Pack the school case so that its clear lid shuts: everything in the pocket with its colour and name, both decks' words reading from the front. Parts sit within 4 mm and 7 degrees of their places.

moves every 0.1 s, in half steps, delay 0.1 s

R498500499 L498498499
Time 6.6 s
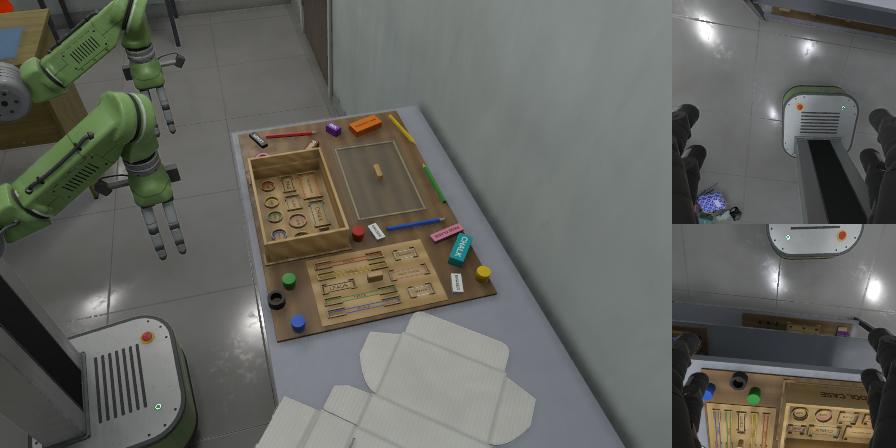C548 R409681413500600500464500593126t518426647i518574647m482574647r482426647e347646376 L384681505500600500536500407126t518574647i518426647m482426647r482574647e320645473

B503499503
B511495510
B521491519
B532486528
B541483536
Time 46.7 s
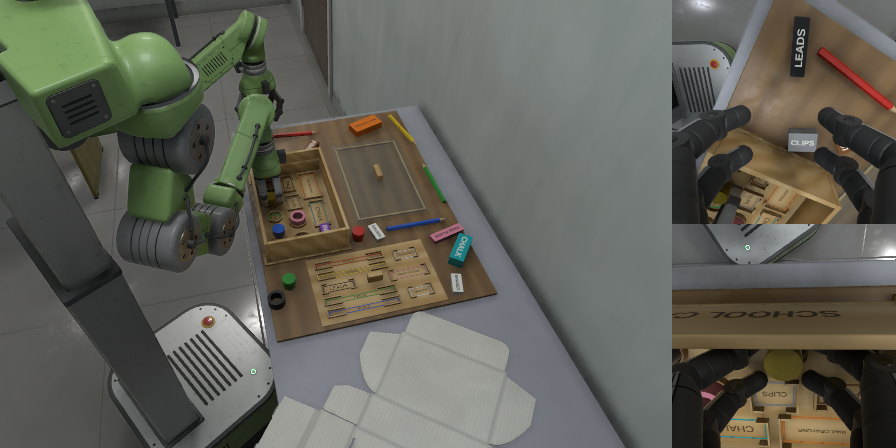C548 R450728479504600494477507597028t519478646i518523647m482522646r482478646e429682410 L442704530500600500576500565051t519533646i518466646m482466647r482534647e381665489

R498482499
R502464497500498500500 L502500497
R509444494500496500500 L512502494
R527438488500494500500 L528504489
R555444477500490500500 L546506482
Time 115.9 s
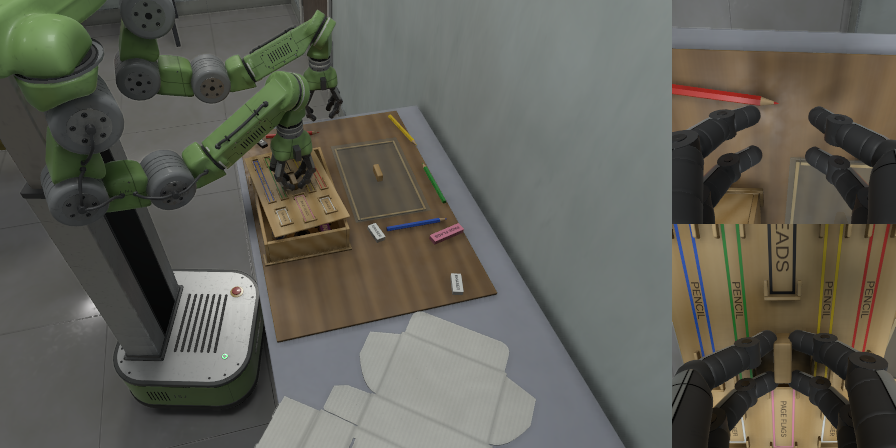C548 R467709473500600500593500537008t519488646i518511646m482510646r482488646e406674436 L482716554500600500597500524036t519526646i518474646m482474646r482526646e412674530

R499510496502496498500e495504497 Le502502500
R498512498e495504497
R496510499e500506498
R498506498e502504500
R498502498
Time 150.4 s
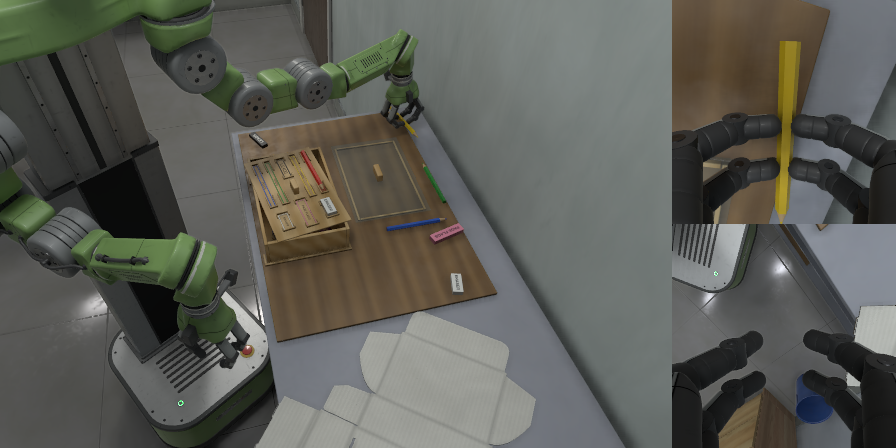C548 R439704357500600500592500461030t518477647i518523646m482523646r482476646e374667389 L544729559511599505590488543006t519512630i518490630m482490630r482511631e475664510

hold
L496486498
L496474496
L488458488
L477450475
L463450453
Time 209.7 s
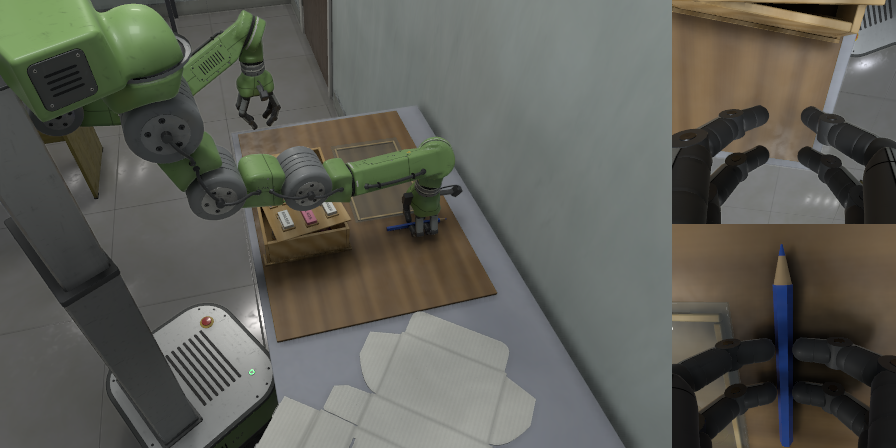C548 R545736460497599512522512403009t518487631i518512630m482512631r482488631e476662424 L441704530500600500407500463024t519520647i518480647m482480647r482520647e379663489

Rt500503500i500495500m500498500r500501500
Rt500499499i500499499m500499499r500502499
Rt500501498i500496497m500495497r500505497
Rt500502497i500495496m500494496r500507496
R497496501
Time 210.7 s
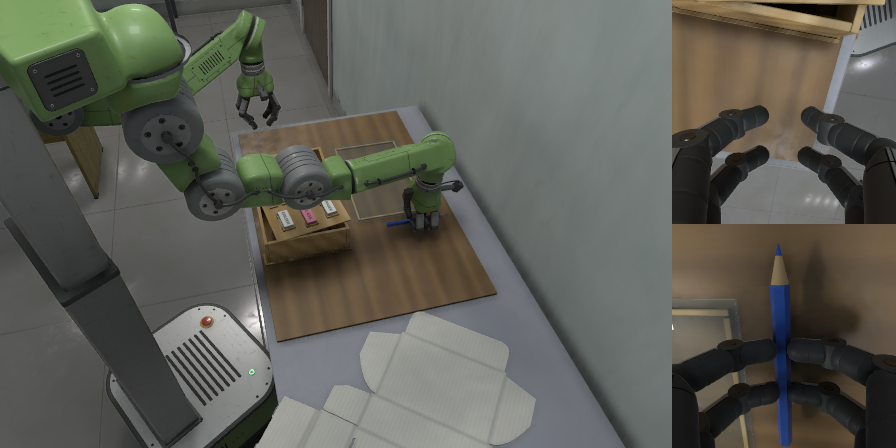C548 R545731460497599512522512403006t518488630i518510630m482510630r482489631e475660424 L441704529500600500407500463024t519520647i518480647m482480647r482520647e379663489

R497484501
R497492501t500504497
hold
hold
R498488499
R496474499
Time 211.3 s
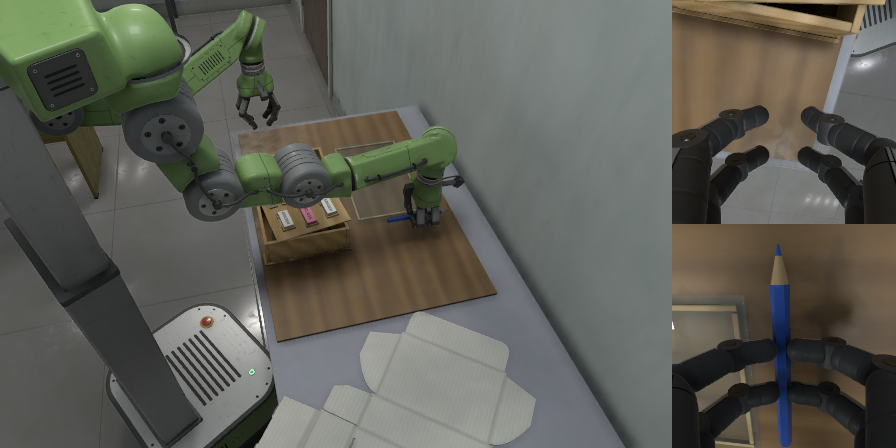C548 R544729460497599512522512403006t518488630i518510630m482510630r482489631e475660424 L441704530500600500407500463024t519520647i518480647m482480647r482520647e379663489

R487454501500506500500
R476440503500514500500
R454436507502522501500
R432442511502528501500
R412452515502534501500
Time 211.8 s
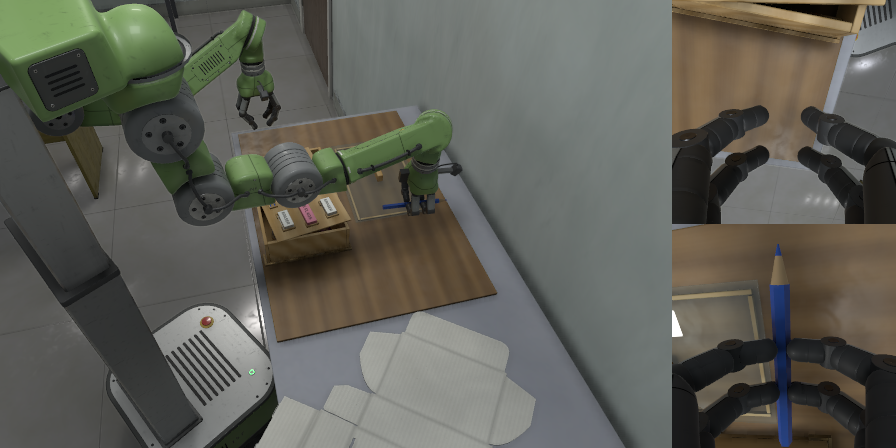C548 R538715461499599513510513401006t518488630i518510630m482510630r482489631e466659422 L441704529500600500407500463024t519520647i518480647m482480647r482520647e379663489

R402464515502538501500
R395474518502542501500
R395482518501546503500
R393490518501548503500
R393494518502548501500
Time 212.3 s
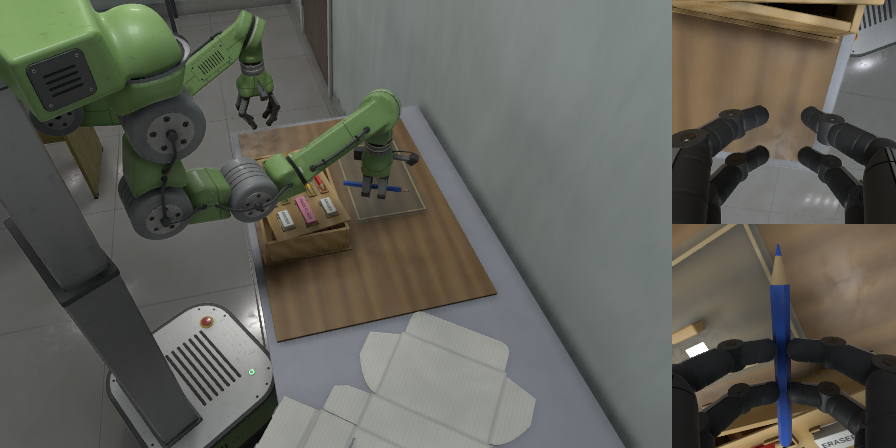C548 R514708465504599514476515404006t518488630i518510630m482510630r482489631e448664417 L441704530500600500407500463024t519520647i518480647m482480647r482520647e379663489

R394498517502550501500
R391500517502550501500
R391502517502548501500
R393502518502548501500
R394504517499546502500
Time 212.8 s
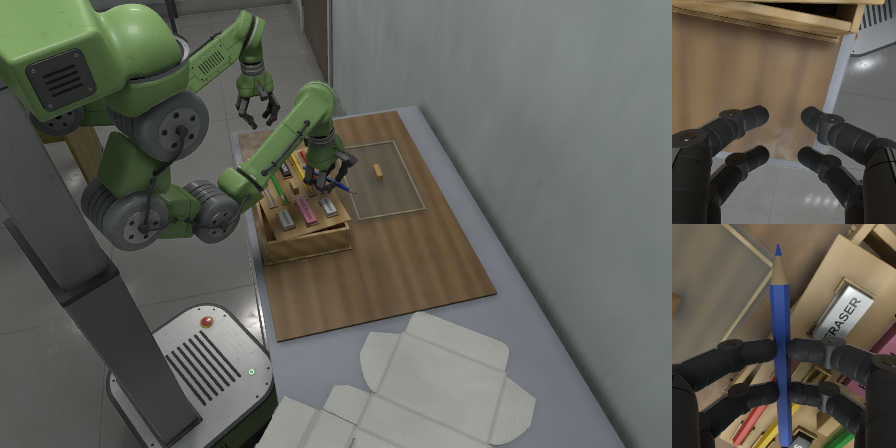C548 R486707470511599512437517424006t518488630i518510630m482510630r482489631e430670408 L441704530500600500407500463024t519520647i518480647m482480647r482520647e379663489

R394504517500542500500
R393506518502538501500
R395508518502534501500
R408510514502528501500
R423514510499520502500
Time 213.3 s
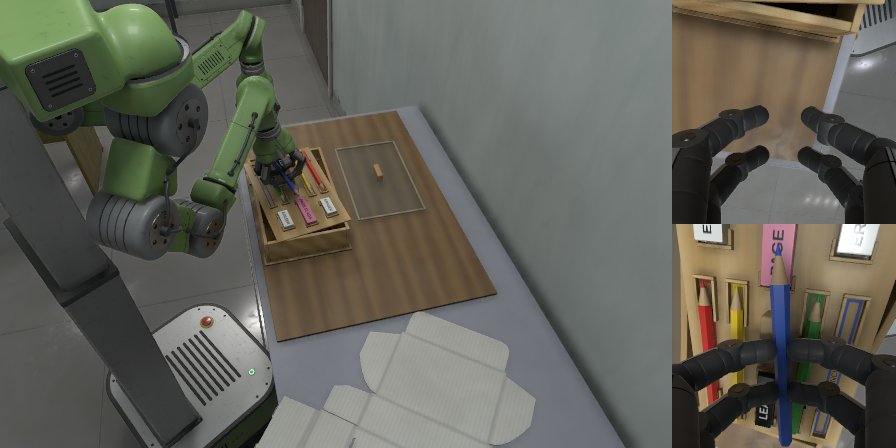C548 R459708475516598508413518453006t518488630i518510630m482510630r482489631e425673401 L441704530500600500407500463024t519520647i518480647m482480647r482520647e379663489

R451518508499512502500
R478518504
R493510500
R497504498502500501500
hold
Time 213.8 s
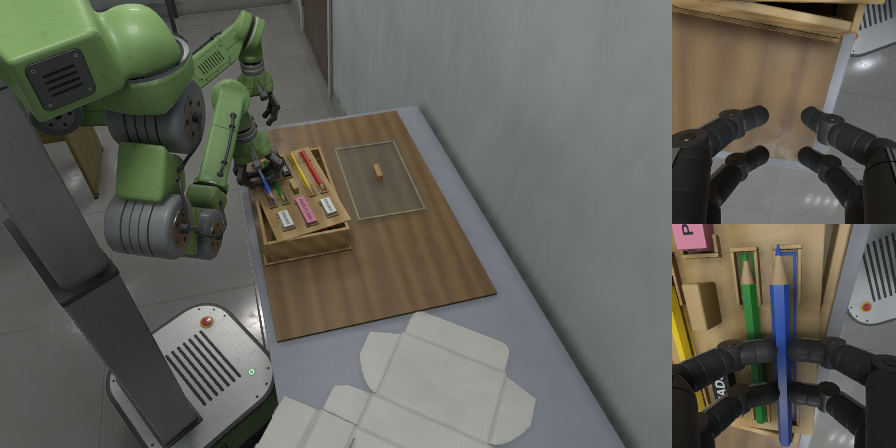C548 R447712477516598506409517462006t518488630i518510630m482510630r482489631e425675400 L441704530500600500407500463024t519520647i518480647m482480647r482520647e379663489

hold
hold
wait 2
R501500498
hold
hold
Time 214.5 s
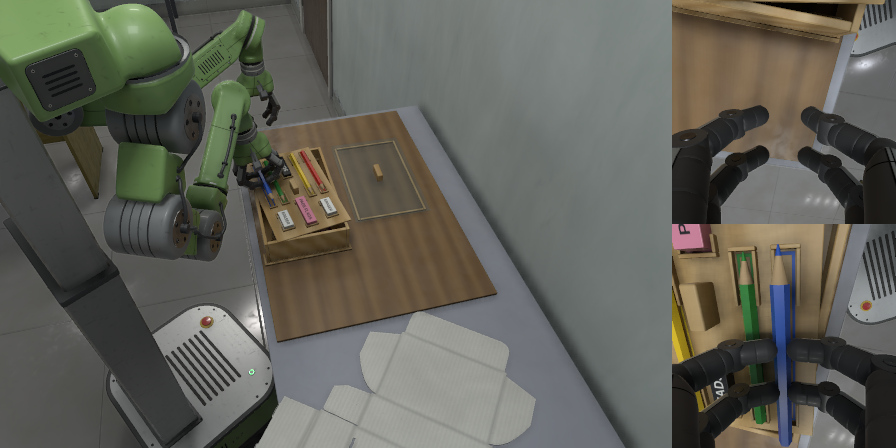C548 R448712477516599507409517463006t518488630i518510630m482510630r482489631e425675400 L441704530500600500407500463024t519520647i518480647m482480647r482520647e379663489

hold
R497506501499500502500
R497514501
R497518501501502503500
R498518499
R498514499
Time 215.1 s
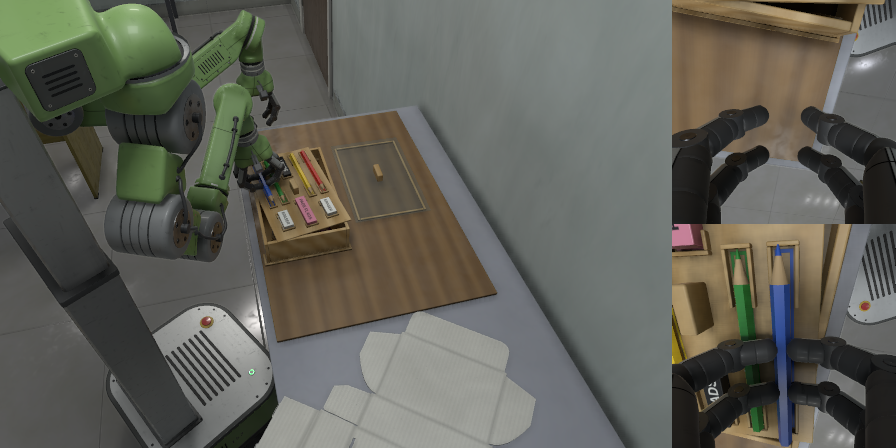C548 R447715477514599506408515463006t518488630i518510630m482510630r482489631e425677400 L441704530500600500407500463024t519520647i518480647m482480647r482520647e379663489

R498508499
hold
hold
Ri500495498m500495498r500508496
Rt500501499i500498499m500498499r500503499
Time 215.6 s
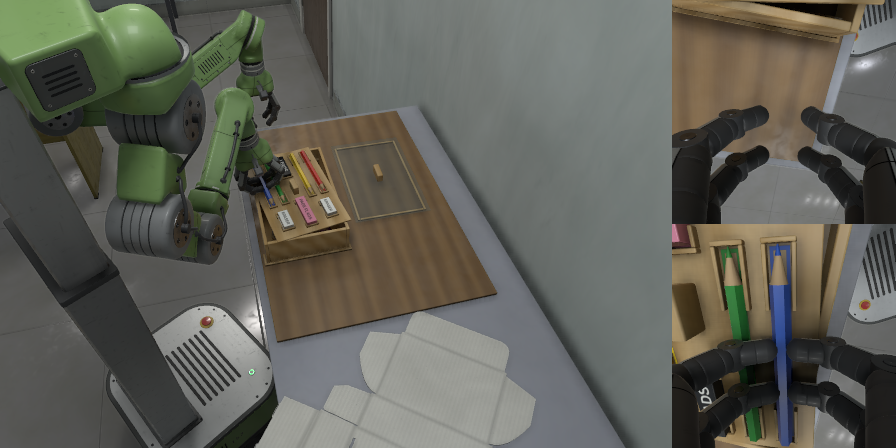C548 R447717477514599507408516463006t518488630i518510630m482510630r482489631e425677400 L441704530500600500407500463024t519520647i518480647m482480647r482520647e379663489

Rt500499500i500501500m500501500r500499500
Rt500498500r500498500
Rt500498500i500502500m500502500r500498500
Rt500497500i500503500m500503500r500497500
Rt500496500i500504500m500504500r500496500
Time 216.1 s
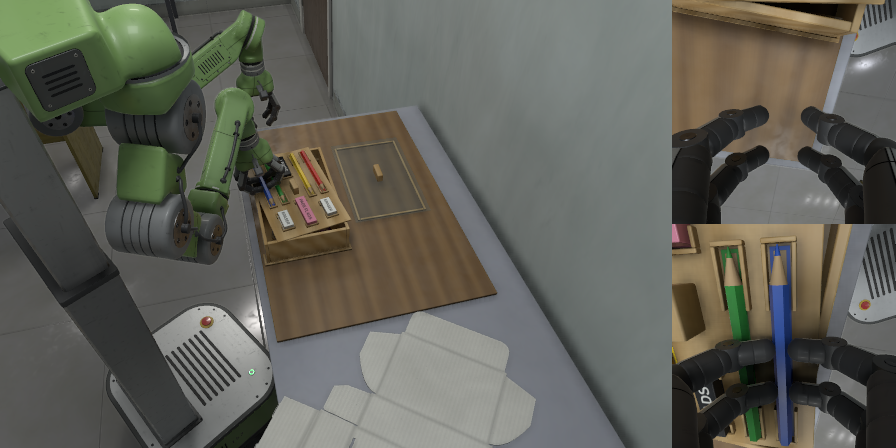C548 R447717477514599507408515463008t518487630i518511630m482511630r482487631e425677400 L441704530500600500407500463024t519520647i518480647m482480647r482520647e379663489

Rt500498500r500496500
Rt500499500
Rr500499500
R498498499
R498488499
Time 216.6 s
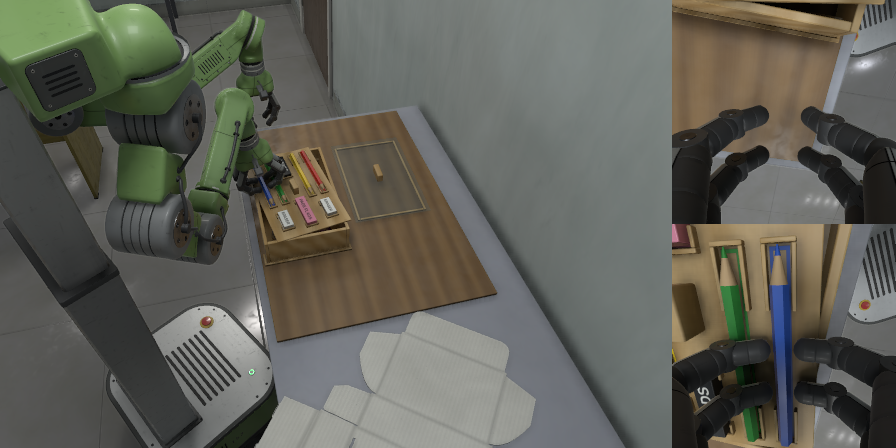C548 R447717477514599507408515463015t518483630i518515630m482515630r482483631e425677400 L441704530500600500407500463024t519520647i518480647m482480647r482520647e379663489

R504476498i500501500m500501500
R526464491 L499492497
R549458485499502502500 L501488491
R575464476m500501500 L511492474
R595472471498504503500 L521496452
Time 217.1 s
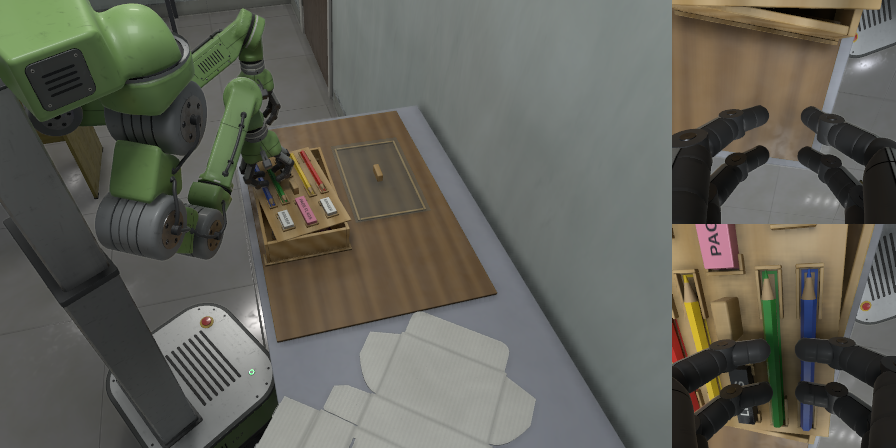C548 R457708474513599506408514464016t518483630i518516630m482516630r482483631e425673402 L442703527500600500407500463024t519520647i518480647m482480647r482520647e379663488

R605482468498504503500 L530498428
R608486470498506503500 L537500414
R608490470498506503500 L540500406
R608492467498506503500 L542498405
R603494460497506501500 L542498405
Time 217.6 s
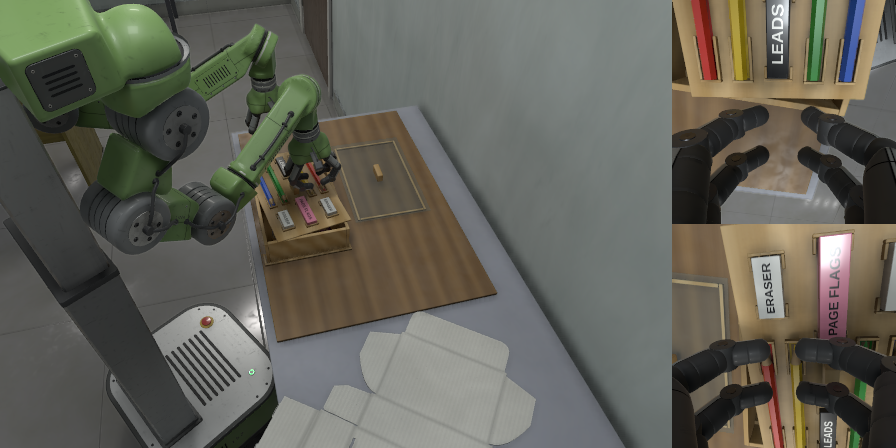C548 R486705466508600504406509468016t518483630i518516630m482516630r482483631e432669410 L452703505500600500407500463024t519520647i518480647m482480647r482520647e383664483

R598494449497506501500 L540498404
R585496430498506503500 L540498404
R569498414498506503500 L540498406
R554498404498506503500 L535498417
R544498397498506503500 L529498430
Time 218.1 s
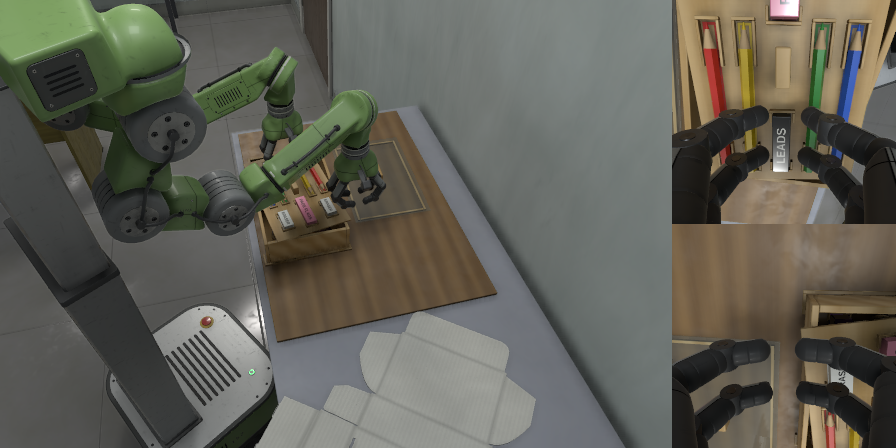C548 R508704446504600502404504474016t518483630i518516630m482516630r482483631e440665411 L464703480499600500407500463024t519520647i518480647m482480647r482520647e391665476

R538500395498506503500 L519500452
R534500395498506503500 L510500471
R531498392496504502500 L504498488
R530498394496504502500
R530498394
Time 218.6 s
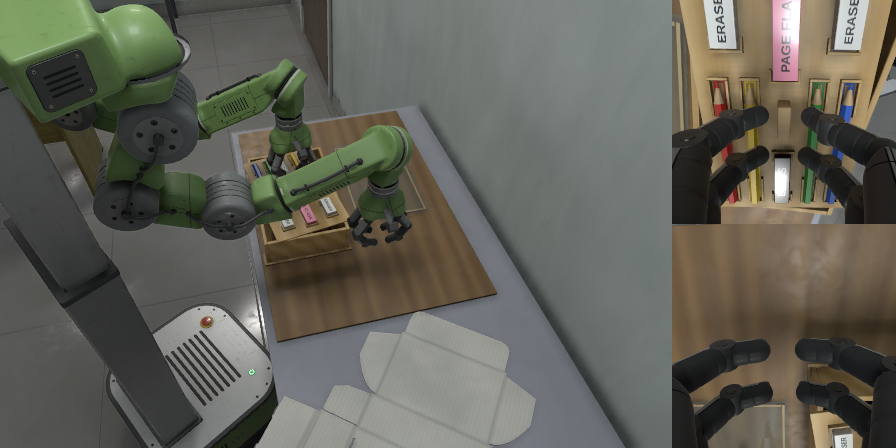C548 R517705420500600501403501478016t518483630i518516630m482516630r482483631e442663407 L467703472500600500407500463024t519520647i518480647m482480647r482520647e394666474

R530498394497502501500
R525498401
R522498415
R514498441
R508498464
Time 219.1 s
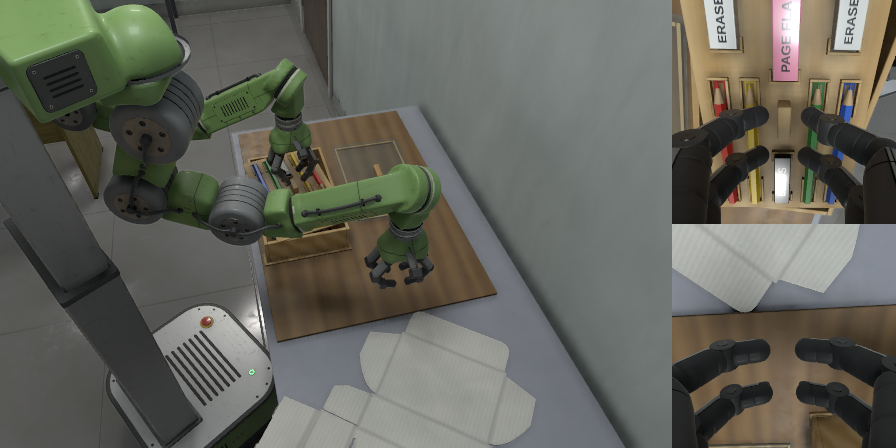C548 R524705394499600501402500479016t518483630i518516630m482516630r482483631e449660401 L467703472500600500407500463024t519520647i518480647m482480647r482520647e394666474

R503498485
hold
R497498501
hold
hold
hold
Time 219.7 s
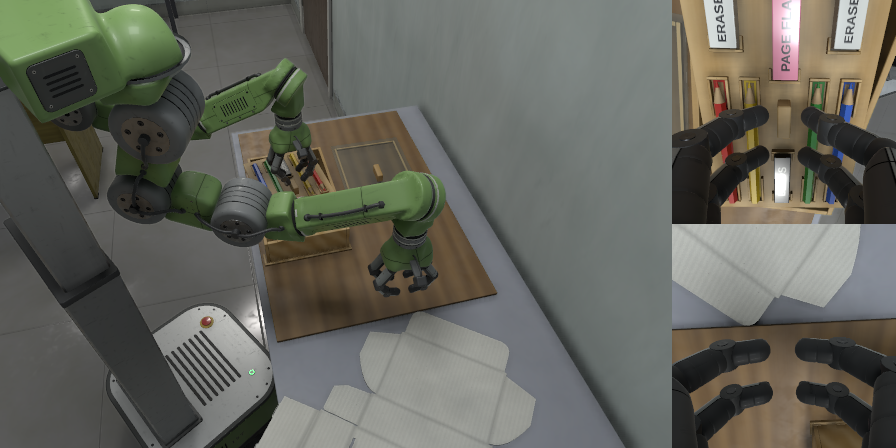C548 R525705391500600500402500479016t518483630i518516630m482516630r482483631e450660400 L467703473500600500407500463024t519520647i518480647m482480647r482520647e394666474

R496498502
R496496502
hold
hold
hold
L496512502500498500500
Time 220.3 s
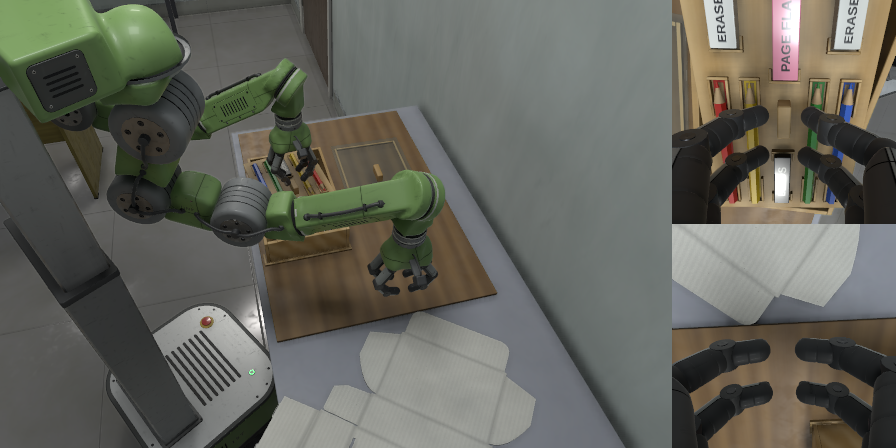C548 R525704392500600500402500479016t518483630i518516630m482516630r482483631e450660400 L467703473500600500407500463024t519520647i518480647m482480647r482520647e394666474

L496526502e494512501
L496534502e491512499
L496534502501500498500
L497528501
L498516499
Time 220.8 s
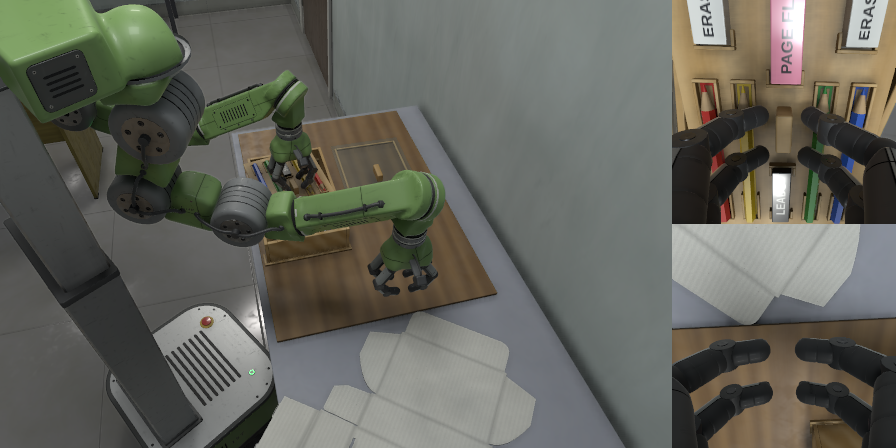C548 R525704392500600500402500479016t518483630i518516630m482516630r482483631e450660400 L467711473500600500408500462024t519520647i518480647m482480647r482520647e392670474

L497508501
hold
hold
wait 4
L496498499
hold
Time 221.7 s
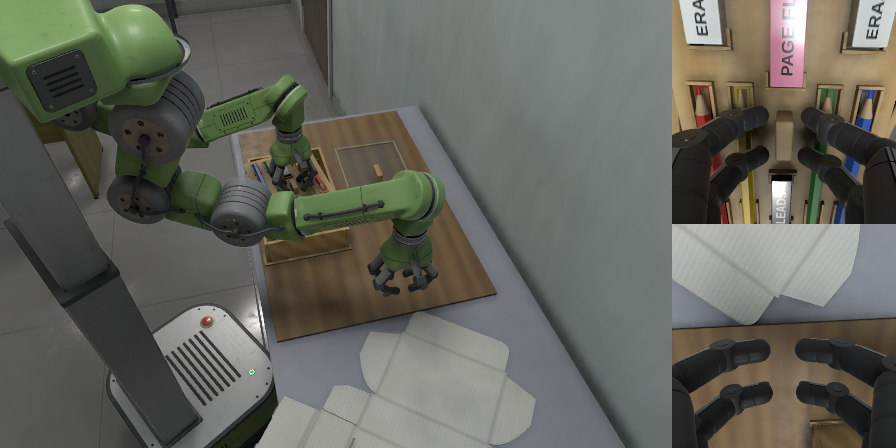C548 R525704392500600500402500479016t518483630i518516630m482516630r482483631e450660400 L467712473500600500408500462024t519520647i518480647m482480647r482520647e392670474

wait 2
Lt500495500i500505500m500505500r500495500
hold
Lt500495500i500505500m500505500r500495500
Lt500495500i500505500m500505500r500494500
Lt500495500i500505500m500505500r500495500
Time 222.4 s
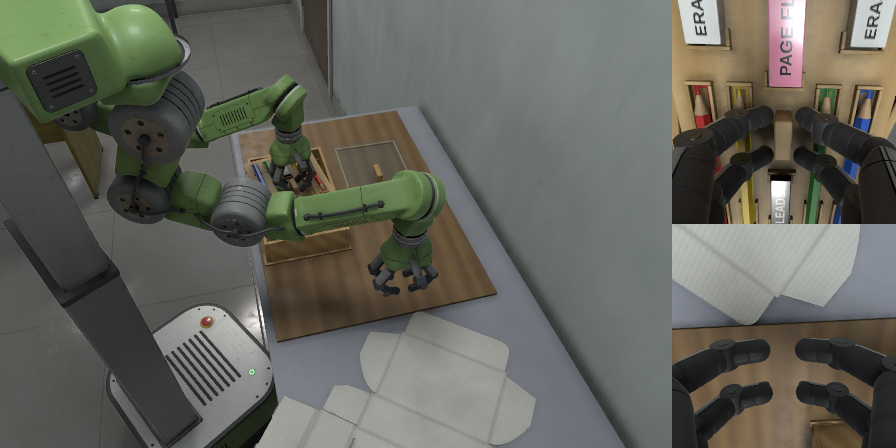C548 R525704392500600500402500479016t518483630i518516630m482516630r482483631e450660400 L467712473500600500408500462015t519516647i518484647m482484647r482516647e392670474

Lt500495500i500506500m500506500r500494500
Lt500496499i500506498m500506498r500494498
L497500501t500490495i500516493m500515493r500485493
Lt500483491i500525486m500524486r500476486
Lt500482491i500526486m500526486r500474486
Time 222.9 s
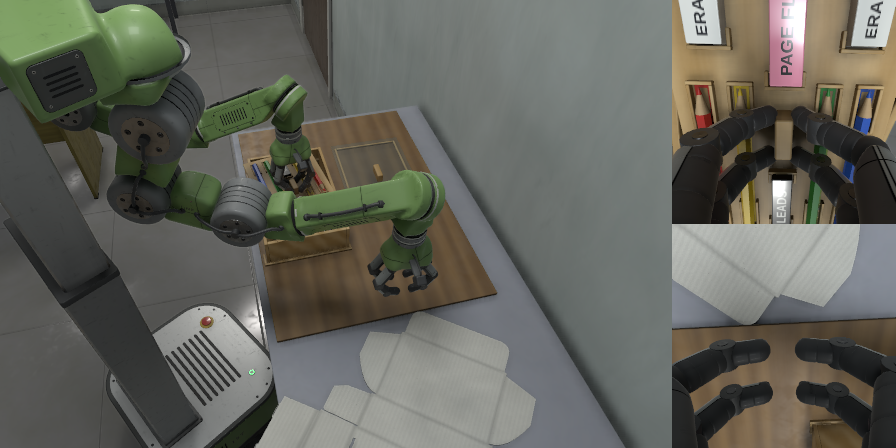C548 R525704392500600500402500479016t518483630i518516630m482516630r482483631e450660400 L467712473500600500408500462009t519512647i518487647m482488647r482512647e392670474

L497494501500504500500m500525487
L497488501500512500500t500486493i500522489m500521490r500479490
L500486500500518500500t499487494i500519490m500518491r500482491
L501486498500520500500t499485493i500522489m500521490r500479490
L502488497500516500500t499484492i500524487m500523488r500477488
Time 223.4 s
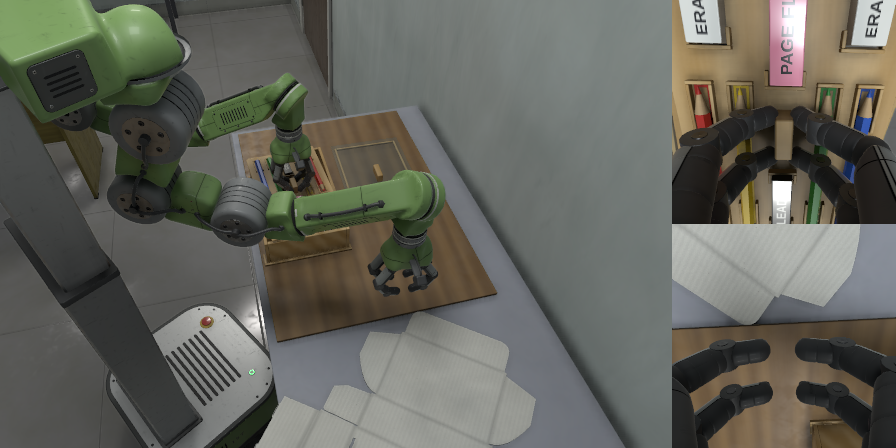C548 R525704392500600500402500479016t518483630i518516630m482516630r482483631e450660400 L467710473500600500404500472008t519512646i518488647m482488646r482511646e393669474

L499492497500508500500t500483491i500526486m500524487r500476487
hold
L497496501
hold
L496500502498502499500
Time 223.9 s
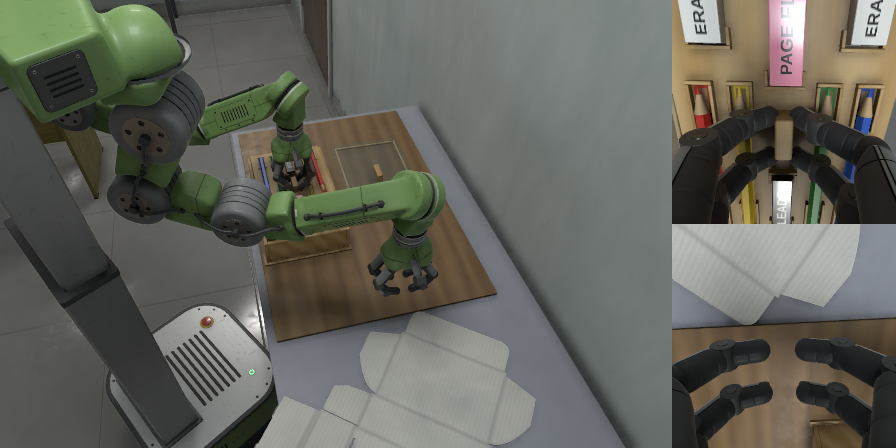C548 R525704392500600500402500479016t518483630i518516630m482516630r482483631e450660400 L467710473500600500403500476008t519512646i518488646m482489646r482511646e393668474

L495504504497502498500
L495510504
L496512502
L497510501
L497504501
